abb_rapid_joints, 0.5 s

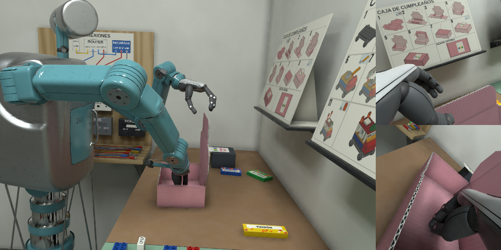R joints 106 17 -142 88 3 10 89, 495 -46 16, 2 6 -100, 23 97 6, 0, tips 14 47 123, 22 51 125, 5 49 123. L joints 59 13 -31 116 25 -91 58, 560 37 313, 27 -49 -83, -96 -6 -28, 44, tips 15 -17 124, 21 -76 125, 4 -77 125. Torso joints 290. Base. Camera 532 -1022 450, -2 98 -19, 100 3 4
T_ROB_R: MoveAbsJ [105.9,17.4,-141.8,87.7,2.8,10.4,88.8], vmax, fine, tool0;
T_ROB_R: g_MoveTo 0.0;
T_ROB_R: Set_thumb [14.2,46.5,122.7];
T_ROB_R: Set_index [21.6,50.5,124.7];
T_ROB_R: Set_middle [4.8,48.5,123.3];
T_ROB_L: MoveAbsJ [59.4,13.0,-31.1,115.6,24.8,-90.9,57.8], vmax, fine, tool0;
T_ROB_L: g_MoveTo 43.9;
T_ROB_L: Set_thumb [15.0,-17.3,124.0];
T_ROB_L: Set_index [21.3,-75.9,125.0];
T_ROB_L: Set_middle [4.2,-76.6,125.1];
Set_torso [290.4];
Set_base [0.0,0.0,0.0];

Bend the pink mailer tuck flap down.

T_ROB_R: MoveAbsJ [104.8,17.2,-141.8,87.0,2.4,10.2,88.4], vmax, fine, tool0;
T_ROB_R: g_MoveTo 0.1;
T_ROB_R: Set_thumb [19.3,73.0,108.7];
T_ROB_R: Set_index [19.0,31.6,114.9];
T_ROB_R: Set_middle [5.3,41.9,119.2];
T_ROB_L: MoveAbsJ [54.2,13.8,-32.8,114.8,21.9,-85.2,57.2], vmax, fine, tool0;
T_ROB_L: g_MoveTo 28.7;
T_ROB_L: Set_thumb [16.1,-31.4,122.0];
T_ROB_L: Set_index [21.2,-67.5,124.0];
T_ROB_L: Set_middle [4.2,-71.7,124.1];
Set_base [0.2,0.0,0.0];
